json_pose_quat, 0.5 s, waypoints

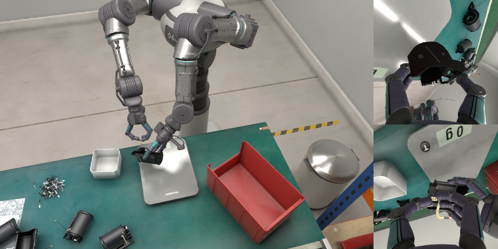R 442 70 868, 38 40 -83, -51 84 17, 6, tips 0 -10 84, 8 5 83, -8 9 86. L 462 121 858, 65 -28 -71, 75 4 66, 51, tips 0 32 96, 8 -31 97, -8 -30 97. Camera 809 466 1613, -52 -33 -79, -53 85 0
{"right": {"position": [0.442, 0.070, 0.868], "rotation": [0.243, -0.234, 0.929, 0.155], "gripper": 0.006, "thumb": [0.000, -0.010, 0.084], "index": [0.008, 0.005, 0.083], "middle": [-0.008, 0.009, 0.086]}, "left": {"position": [0.462, 0.121, 0.858], "rotation": [0.347, 0.676, 0.631, 0.153], "gripper": 0.051, "thumb": [0.000, 0.032, 0.096], "index": [0.008, -0.031, 0.097], "middle": [-0.008, -0.030, 0.097]}}

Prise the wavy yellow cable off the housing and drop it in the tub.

{"right": {"position": [0.459, 0.036, 0.866], "rotation": [0.259, -0.191, 0.938, 0.133], "gripper": 0.000, "thumb": [0.000, -0.008, 0.082], "index": [0.008, 0.006, 0.084], "middle": [-0.008, 0.005, 0.083]}, "left": {"position": [0.462, 0.122, 0.862], "rotation": [0.345, 0.678, 0.631, 0.151], "gripper": 0.036, "thumb": [0.000, 0.008, 0.091], "index": [0.008, -0.008, 0.093], "middle": [-0.008, -0.008, 0.093]}}
